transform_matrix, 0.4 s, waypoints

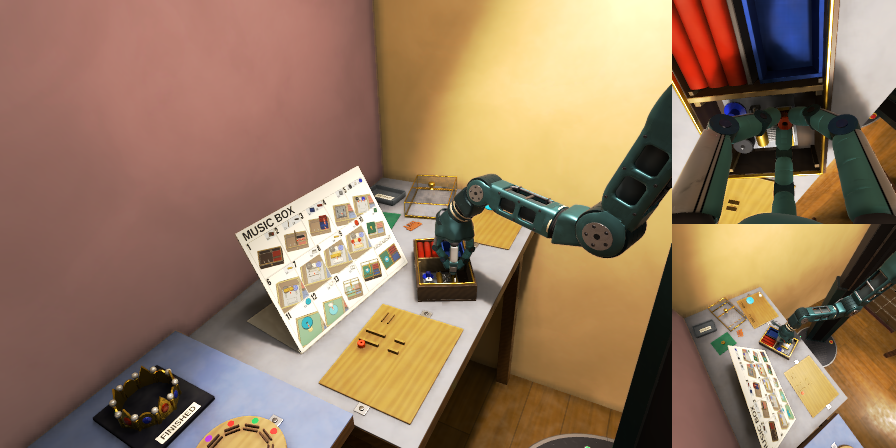R 262 -394 41, 1 -1 -100, -55 83 -2, 11, tips 0 -13 152, 12 7 152, -12 7 151. Base. Camera 727 497 734, -17 -86 -48, -96 25 -10
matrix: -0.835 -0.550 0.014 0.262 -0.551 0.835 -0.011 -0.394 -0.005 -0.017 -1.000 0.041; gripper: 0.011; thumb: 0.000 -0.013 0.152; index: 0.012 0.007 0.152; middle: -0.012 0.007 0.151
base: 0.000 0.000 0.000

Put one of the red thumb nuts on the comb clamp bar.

matrix: -0.833 -0.553 0.011 0.261 -0.554 0.833 -0.015 -0.393 -0.001 -0.019 -1.000 0.044; gripper: 0.000; thumb: 0.000 -0.012 0.151; index: 0.011 0.006 0.151; middle: -0.010 0.006 0.150
